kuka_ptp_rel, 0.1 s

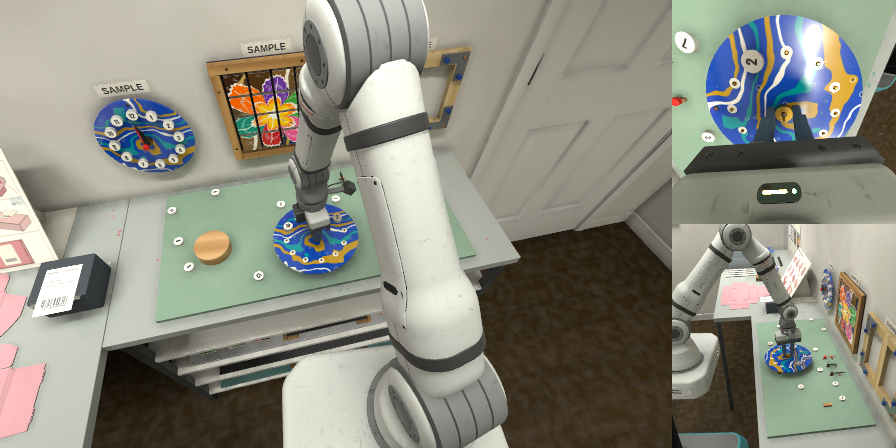R joints -18 35 121 -1 24 -84, 487 136 58, 1 -1 -100, -97 -23 -1, 24. Torso joints 525. Base. Head -7 53. Camera -3 141 748, 59 -7 -80, -12 -99 0

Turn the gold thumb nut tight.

PTP_REL {A1 -0.02, A2 0.04, A3 -0.09, A4 -0.08, A5 0.16, A6 12.61}
GRIP(0.0)
